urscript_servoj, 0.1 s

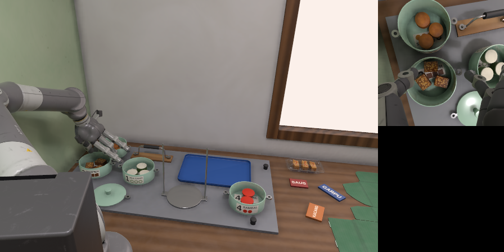R joints -47 67 -60 81 34 56 90, 770 80 98, 25 -24 -94, -51 -86 8, 104, tips 0 -64 176, 30 125 157, 0 64 178, -30 123 158. Torso joints 736. Base. Camera -344 -183 777, 89 -9 -45, -9 -100 1
servoj([-0.8248, 1.1626, -1.0408, 1.4059, 0.5981, 0.9765, 1.5714])
rq_move(80)
set_thumb([0.000, -0.064, 0.176])
set_index([0.030, 0.125, 0.157])
set_middle([0.000, 0.064, 0.178])
set_ring([-0.030, 0.123, 0.158])
set_torso([0.736])
set_base([0.000, 0.000, 0.0000])

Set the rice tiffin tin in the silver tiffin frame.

servoj([-0.7400, 1.1144, -1.0418, 1.4131, 0.5536, 1.1171, 1.5646])
rq_move(14)
set_thumb([0.000, -0.086, 0.176])
set_middle([0.000, 0.084, 0.178])
set_ring([-0.030, 0.125, 0.157])
set_base([0.000, 0.000, -0.0002])
